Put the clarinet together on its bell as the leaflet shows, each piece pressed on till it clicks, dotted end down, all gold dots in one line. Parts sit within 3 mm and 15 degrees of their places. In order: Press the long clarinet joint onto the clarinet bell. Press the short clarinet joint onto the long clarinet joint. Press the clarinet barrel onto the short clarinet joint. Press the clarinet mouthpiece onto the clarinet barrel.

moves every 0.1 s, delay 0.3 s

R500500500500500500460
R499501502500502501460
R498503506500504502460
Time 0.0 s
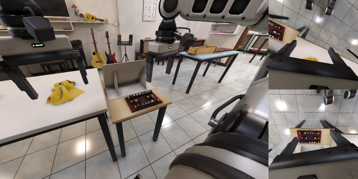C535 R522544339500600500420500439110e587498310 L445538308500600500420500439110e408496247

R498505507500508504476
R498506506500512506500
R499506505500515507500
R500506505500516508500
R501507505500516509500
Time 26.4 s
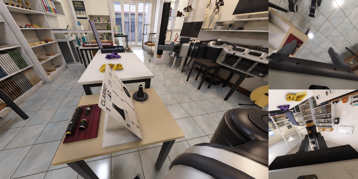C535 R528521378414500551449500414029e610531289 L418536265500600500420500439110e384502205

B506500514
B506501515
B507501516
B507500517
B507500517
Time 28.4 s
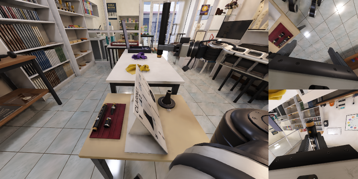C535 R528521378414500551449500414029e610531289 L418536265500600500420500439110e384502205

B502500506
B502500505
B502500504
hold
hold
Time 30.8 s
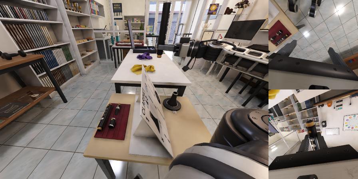C535 R528521378414500551449500414029e611531288 L418536265500600500420500439110e384502205

R515523523496492495500
R518530524497491497500
R520535522499490499500
R522537516500491502500
R523539509500492503500
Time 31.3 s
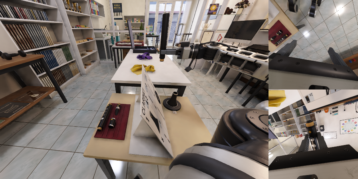C535 R536532388409509540460499409029e608532297 L418536265500600500420500439110e384502205

R525540501501494503500
R525540494502495503500
R525538486502497503500
R524535481501499503500
R523530476501501502500
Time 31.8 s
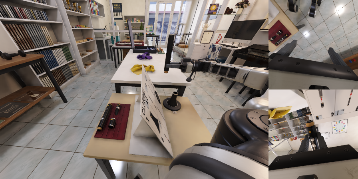C535 R549554391404504526473499404029e603535306 L418536265500600500420500439110e384502205

R520525474501503502500e510500483
R516519475501504501500e511499478
R512515478500505500500e510498479
R507512485e506499486
R503511492500502500500e502501496
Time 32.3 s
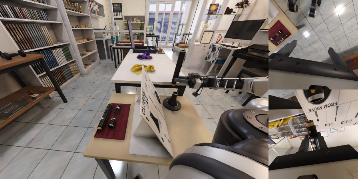C535 R561569379405499530470500405029e607535299 L418536265500600500420500439110e384502205

R501506497e500499499
Re500499499
hold
hold
hold
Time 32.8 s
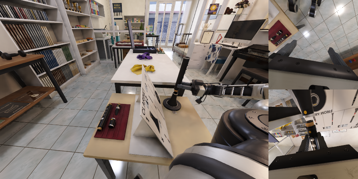C535 R563574374406499533467500406029e608535296 L418536265500600500420500439110e384502205

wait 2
R499501499
R499503499500499500500
R499504499
R499505499
R499505499
R500504499
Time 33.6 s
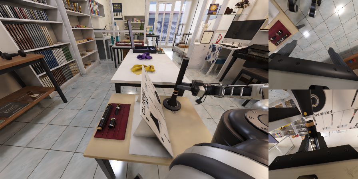C535 R563575374405500533467500405029e608535297 L418536265500600500420500439110e384502205

R500504499
R500505500
R500505500
R500505500500500499500
R500506500
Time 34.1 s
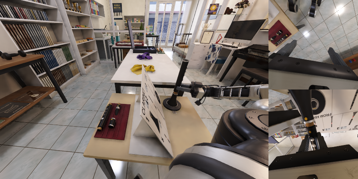C535 R563578374405499533467500405029e607536298 L418536265500600500420500439110e384502205

R500507500
R500507500
R500508500
R500509500
R500511500499500498500
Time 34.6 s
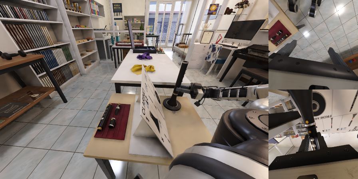C534 R563580374405499533467501405029e607536300 L418536266500600500420500439110e384502206

R499512500
R499511500
R500512500
hold
R500511500
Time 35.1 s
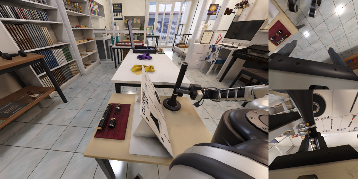C534 R563581374406498533467501405029e606537301 L418536266500600500420500439110e384502206

R500509500
R500508500
R500506500
R500504500
R500502500
R500501500
